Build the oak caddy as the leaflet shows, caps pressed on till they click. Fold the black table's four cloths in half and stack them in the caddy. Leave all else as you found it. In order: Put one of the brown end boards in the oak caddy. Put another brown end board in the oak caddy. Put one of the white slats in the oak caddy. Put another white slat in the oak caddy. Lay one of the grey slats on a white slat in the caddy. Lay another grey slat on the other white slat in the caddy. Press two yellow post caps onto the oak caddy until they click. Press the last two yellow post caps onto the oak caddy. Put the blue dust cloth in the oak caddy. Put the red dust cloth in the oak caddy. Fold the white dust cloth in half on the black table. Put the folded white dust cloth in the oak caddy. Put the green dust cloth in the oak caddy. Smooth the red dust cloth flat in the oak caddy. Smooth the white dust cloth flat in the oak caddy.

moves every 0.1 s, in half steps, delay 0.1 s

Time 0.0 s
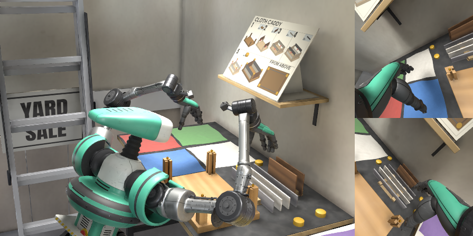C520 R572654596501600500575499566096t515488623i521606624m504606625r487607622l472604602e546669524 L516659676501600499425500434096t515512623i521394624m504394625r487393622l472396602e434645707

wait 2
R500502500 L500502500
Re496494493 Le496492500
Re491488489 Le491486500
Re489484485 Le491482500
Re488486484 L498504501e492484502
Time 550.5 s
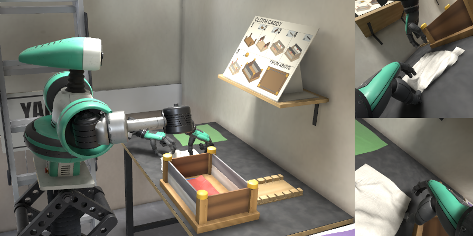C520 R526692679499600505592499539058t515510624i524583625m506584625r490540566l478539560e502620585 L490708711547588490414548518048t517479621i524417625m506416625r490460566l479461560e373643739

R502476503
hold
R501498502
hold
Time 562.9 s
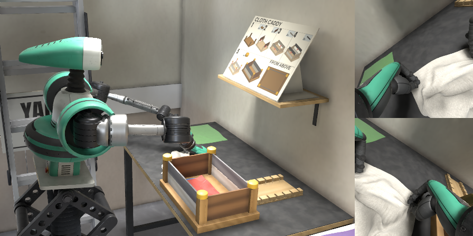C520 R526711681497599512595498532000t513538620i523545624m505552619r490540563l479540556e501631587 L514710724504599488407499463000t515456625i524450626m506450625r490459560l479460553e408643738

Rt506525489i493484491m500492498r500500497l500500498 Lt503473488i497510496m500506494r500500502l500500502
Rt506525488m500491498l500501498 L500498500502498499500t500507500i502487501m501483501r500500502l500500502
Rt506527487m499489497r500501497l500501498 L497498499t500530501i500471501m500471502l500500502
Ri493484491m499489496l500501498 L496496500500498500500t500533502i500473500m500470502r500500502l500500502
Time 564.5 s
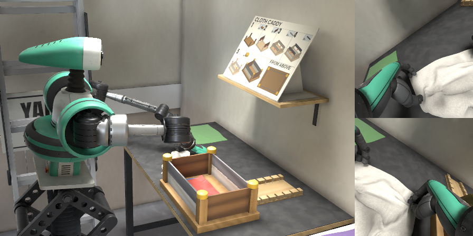C520 R526711681497599512595498532000t513540621i524545624m504550622r490543556l478542551e501631587 L512708725505599490409501458058t515490624i524417625m506416625r490459566l479461560e406642739

L500504500
hold
hold
hold
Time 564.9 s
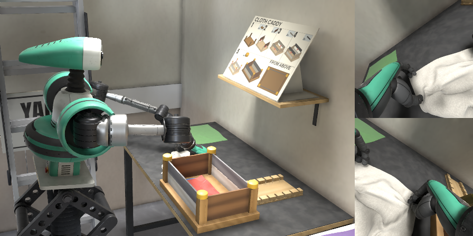C520 R526711681497599512595498532000t513540621i524545624m504550622r490543556l478542551e501631587 L512709725505599490410500457058t515490624i524417625m506416625r490459566l479461560e406643739

L500502500
L500504500
L500506500
L499508498
L499508498
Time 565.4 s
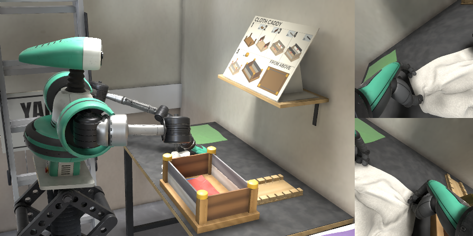C520 R526711681497599512595498532000t513540621i524545624m504550622r490543556l478542551e501631587 L512710725505599490410500457058t515490624i524417625m506416625r490459566l479461560e406643738

L499508498
L500508500
L500508500
L499508498m501500501
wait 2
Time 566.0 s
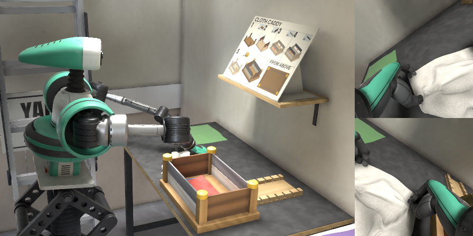C520 R526711681498599512595498532000t513540621i524545624m504550622r490543556l478542551e501631587 L512710725506599490410501457058t515490624i524417625m506417625r490459566l479461560e406643738

L499510498
Lt500499500
hold
Lm501500502
hold
Lt500498501
L498510497498502501500t500494500i500505500m500505500
Lm500505500
L498510497498500501500t500495500i500505500
Lt500495500i500505500m500501500
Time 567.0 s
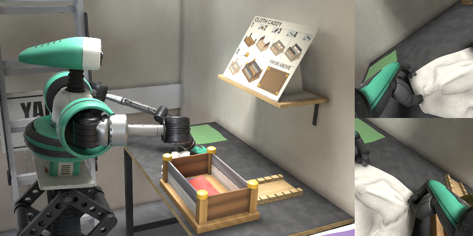C520 R526711681498599512595498532000t513540621i524545624m504550622r490543556l478542551e501631587 L512710725507599490410502457055t515489625i524421625m506418625r490459566l479461560e405644738

Li500505500
L499508498i500505500
Lt501495500i500505500
Li500505500m500501500
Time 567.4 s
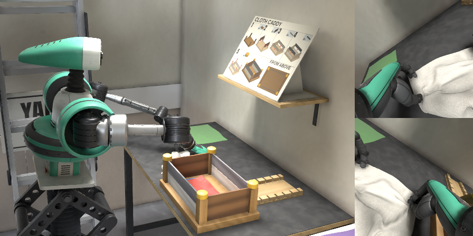C520 R526711681498599512595498532000t513540621i524545624m504550622r490543556l478542551e501631587 L512710724507599490410502457050t514487625i524426625m506417625r490459566l479461560e405644738

Li500505500
Lt501500500i500505500
Li500505500m501500500
Li500505500
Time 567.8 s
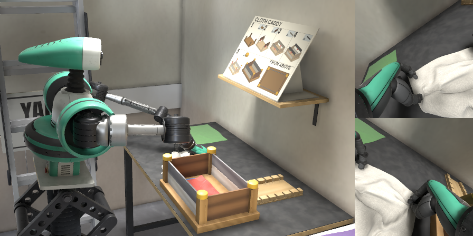C520 R526711681498599512595498532000t513540621i524545624m504550622r490543556l478542551e501631587 L512710724507599490410502457047t514487625i524432626m506417625r490459566l479461560e405644738

Li500506500
Li500506500
L499508498i500506500
Li500506500
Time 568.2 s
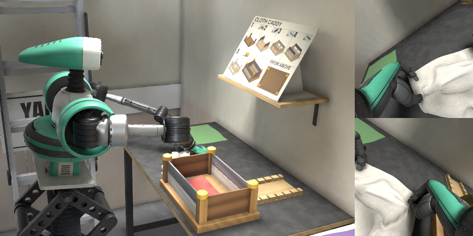C520 R526711681498599512595498532000t513540621i524545624m504550622r490543556l478542551e501631587 L512710724507599490410502457044t514487624i524439626m507417625r490459566l479461560e406644738

Li500506500
Li500506500
L500510500i500506499
Li500507499
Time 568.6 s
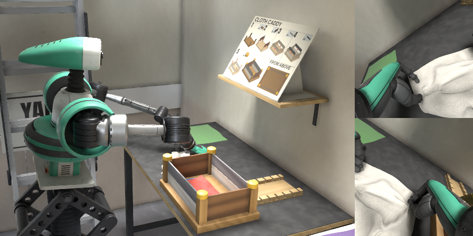C520 R526711681498599512595498532000t513540621i524545624m504550622r490543556l478542551e501631587 L512710724507599490410502457040t514487624i524446626m507417625r490459566l479461560e406644738

L499508498t501490499i499504498m500503500
Lt502474496i497509496m499511499r500500498l500499498
Lt504460489i495514493m499519496r500500497l501500497
Lt505459485i495516492m499521494l501500497
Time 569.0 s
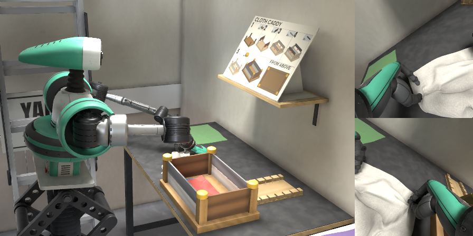C520 R526711681498599512595498532000t513540621i524545624m504550622r490543556l478542551e501631587 L512710724506599490410501457030t514482624i523454623m507419625r490459566l479461559e406644738

Lt504471488i495515493m499518495r500500497l501500497
L498506501t505479491m500510498r500500497
L500504500t506484493m500506499l500500498
L500506500t507482492m500507498r500500497l500500498
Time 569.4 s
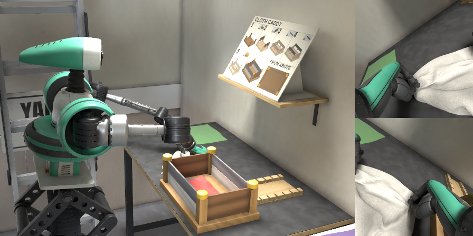C520 R526711681497599512595498532000t513540621i524545624m504550622r490543556l478542551e501631587 L512711724507599490410501457000t512454617i521459622m505440620r491460562l480461556e406644738

Lt507481491m500508498l500500498
L500508500t507481490m500509497r499500497l500499498
Lt507480490m500510497l500499498
Lr500499498
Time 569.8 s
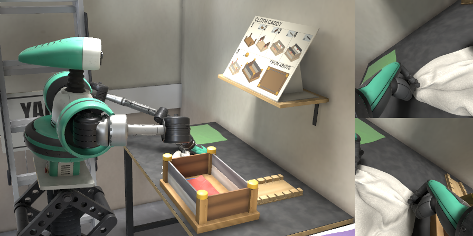C520 R526711681498599512595498532000t513540621i524545624m504550622r490543556l478542551e501631587 L512711724507599490410502457000t512454618i521459622m506441621r490460558l479460552e406644738

Ll500499499
Lt507479489
Lm500510496r499499499l500499499
L499508498l500499499
R501500502 L499506498r499499499
R501496502 L499502498r500498499
R501492502 L499496498
R501488502 L499490498
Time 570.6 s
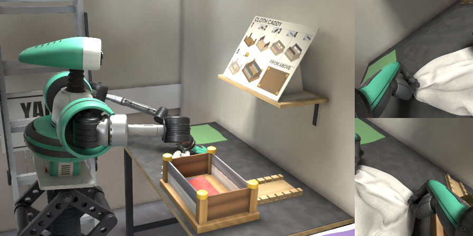C520 R526711681497599512595499532000t513540621i524545624m504550622r490543556l478542551e501631587 L512711724507599490410502457000t513454619i522458622m506441622r490458556l478458551e406644738

R500486500 L497484499m499511495
R500484500500498500500 L497482499500502500500
R500484500 L498482501
R500484500 L498482501
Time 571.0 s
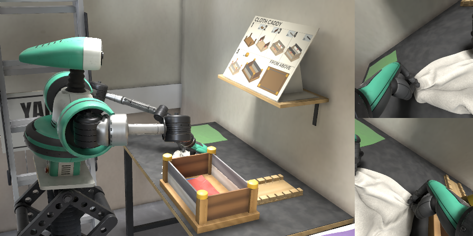C520 R526708681498599512595498533000t513540621i524545624m504550622r490543556l478542551e502630587 L511708724506599490409501458000t512453619i522458622m506441622r490457556l478458551e405643739

R500484500 L499482498
R501484502500498500500 L499484498500502500500
R501486502 L497488499
R500490500 L497490499
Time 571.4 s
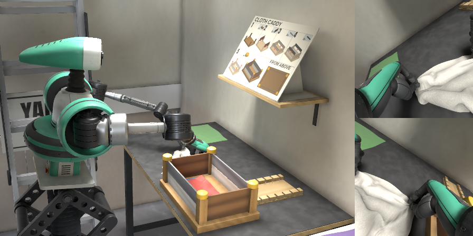C520 R526705681497599512594498533000t513540621i524545624m504550622r490543556l478542551e502628586 L511705724506599490409502458000t512453619i522458622m506441622r490457556l478458551e404642739

R500492500 L500492500
hold
hold
hold
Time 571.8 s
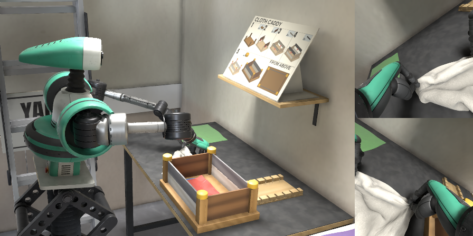C520 R526703682497599512594498534000t513540621i524545624m504550622r490543556l478542551e502627586 L511703724506599490409502459000t512453619i522458622m506441622r490457556l478458551e404641739

hold
R497494499499498498500 L499494498500502500500
R498488501 L499488498
R500482500 L498480501
R500478500 L498476501
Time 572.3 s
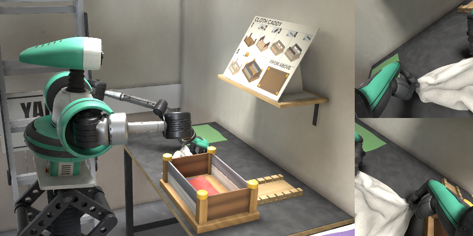C520 R526701682498599512594498535000t513540621i524545624m504550622r490543556l478542551e502626586 L511702724506599490409502460000t512453619i522458622m506441622r490457556l478458551e403641740

R500472500500498500500 L500470500
R500470500 L500468500500502500500
R498470501 L500466500
R499470503500498500500 L498466501
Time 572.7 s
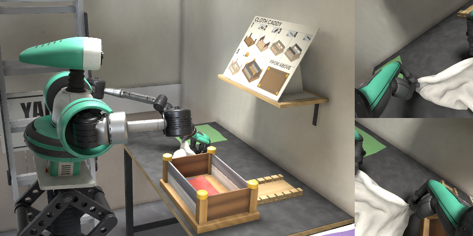C520 R526695682498599512593498535000t513540621i524545624m504550622r490543556l478542551e502624585 L511695724506599490408502460000t512453619i522458622m506441622r490457556l478458551e403639740

R501470502 L498468501
R500468500498498501500 L498468501
R500468500 L498466501498502501500
R498468501500498500500 L498466501
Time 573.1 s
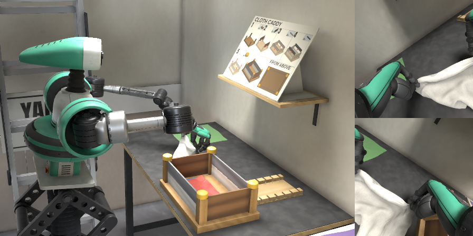C520 R526689682497599511593498537000t513540621i524545624m504550622r490543556l478542551e502620584 L510688724506599490408502461000t512453619i522458622m506441622r490457556l478458551e402637741

R498468501 L498468501500500500500e499484503
R498468501 L500466500
R498468501 L500466500
R498468501500498500500 L498468501
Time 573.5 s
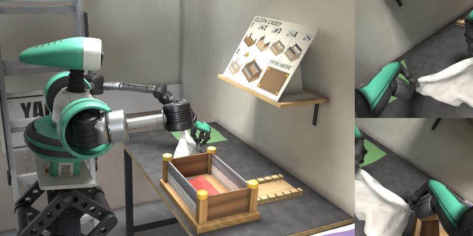C520 R526683682497599512593498538000t513540621i524545624m504550622r490543556l478542551e502617583 L510682724506599489408502461000t512453619i522458622m506441622r490457556l478458551e402634741

R498468501 L497468499
R498468501 L497466499
R498468501 L497466499
R498466501 L497468499
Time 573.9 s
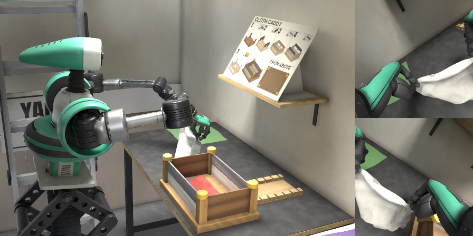C520 R525675682497599512592498538000t513540621i524545624m504550622r490543556l478542551e502614582 L510674724506599489408502461000t512453619i522458622m506441622r490457556l478458551e401632741

R498466501 L497468502
R497468499 L497466502
R497468499500498500500 L496466500
R497466499 L497466499
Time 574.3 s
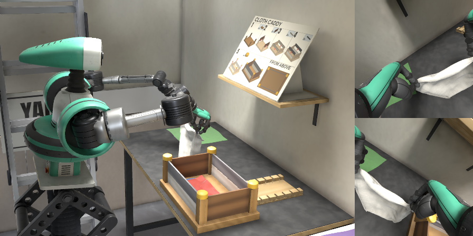C520 R525668683498599511592498539000t513540621i524545624m504550622r490543556l478542551e502611582 L509667724506599489408501461000t512453619i522458622m506441622r490457556l478458551e401630742

R498466501 L497468499
R497468502 L496468497
R496472500 L496472500
R497476499 L496476500
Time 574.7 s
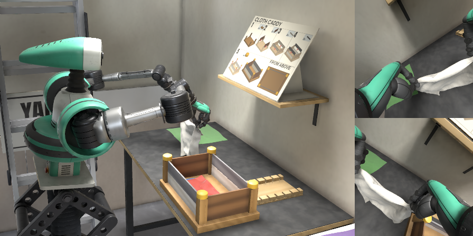C520 R524661683497599512592498539000t513540621i524545624m504550622r490543556l478542551e501608581 L508660724506599489408501461000t512453619i522459622m506441622r490457556l478458551e401629742

R498482501 L497484499
R500488500 L499490498
L500494500
hold
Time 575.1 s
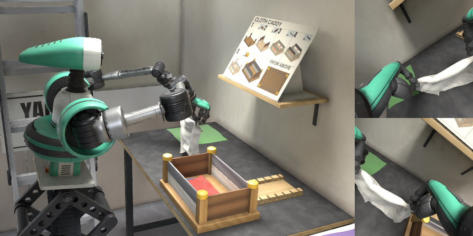C520 R524658683497599512592498539000t513540621i524545624m504550622r490543556l478542551e501607581 L508657724506599489408501461000t512453619i522459622m506441622r490457556l478458551e401628742

hold
hold
hold
hold
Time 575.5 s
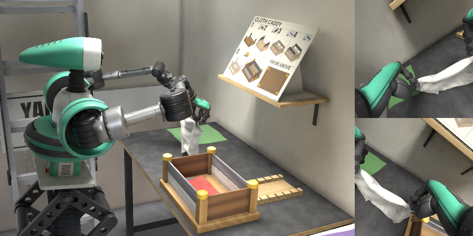C520 R524658683497599511592498539000t513540621i524545624m504550622r490543556l478542551e501607581 L508656724506599489408501461000t512453619i522459622m506441622r490457556l478458551e401628742

hold
hold
hold
hold
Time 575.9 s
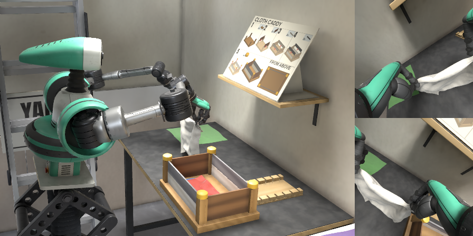C520 R524658683497599511592498539000t513540621i524545624m504550622r490543556l478542551e501607581 L508656724506599489408501461000t512453619i522459622m506441622r490457556l478458551e401628742

hold
R495498498499500503500 L495498498
R491496496 L491498496499500503500
R484494493499500503500 L484496493497500504500e494490501
R480494488498500505500 L480494488498500505500
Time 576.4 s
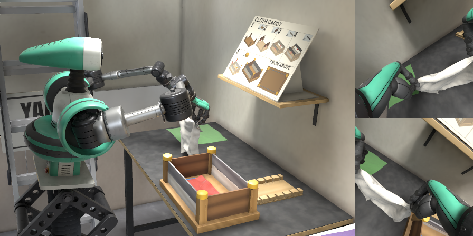C520 R523658682496599511592499539000t513540621i524545624m504550622r490543556l478542551e501607581 L507656724505599489408501461000t512453619i522459622m506441622r490457556l478458551e401628742

R474494487498498508500 L474492487497500506500
R474494487497498506500t506528485 L473494488497500506500
R474496487497500506500 L473494488497500506500
R474496487498500508500 L473494488497500506500
